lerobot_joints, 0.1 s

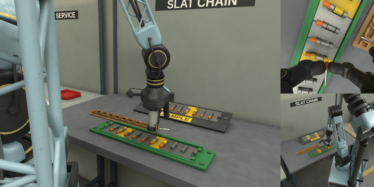R joints 40 19 -22 135 38 22 -71, 331 -406 63, 18 -9 -98, 90 -40 19, 3, tips 0 -15 158, 30 94 176, 0 11 160, -30 95 176. Torso joints 504. Camera -375 -205 394, 95 -19 -26, -19 -98 2
{"j1.pos": 40.4, "j2.pos": 19.1, "j3.pos": -21.5, "j4.pos": 135.1, "j5.pos": 37.7, "j6.pos": 21.9, "j7.pos": -70.9, "grip.pos": 2, "thumb_x.pos": 0.0, "thumb_y.pos": -14.6, "thumb_z.pos": 157.7, "index_x.pos": 30.3, "index_y.pos": 93.9, "index_z.pos": 176.5, "middle_x.pos": 0.0, "middle_y.pos": 11.3, "middle_z.pos": 159.9, "ring_x.pos": -30.3, "ring_y.pos": 94.8, "ring_z.pos": 175.6, "t1.pos": 503.8}

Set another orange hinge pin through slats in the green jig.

{"j1.pos": 48.2, "j2.pos": 18.8, "j3.pos": -16.9, "j4.pos": 134.7, "j5.pos": 36.6, "j6.pos": 25.4, "j7.pos": -86.4, "grip.pos": 0, "thumb_x.pos": 0.0, "thumb_y.pos": -0.2, "thumb_z.pos": 148.5, "index_x.pos": 30.3, "index_y.pos": 94.8, "index_z.pos": 176.3, "middle_x.pos": 0.0, "middle_y.pos": -11.7, "middle_z.pos": 144.3, "ring_x.pos": -30.3, "ring_y.pos": 94.5, "ring_z.pos": 175.8, "t1.pos": 503.8}
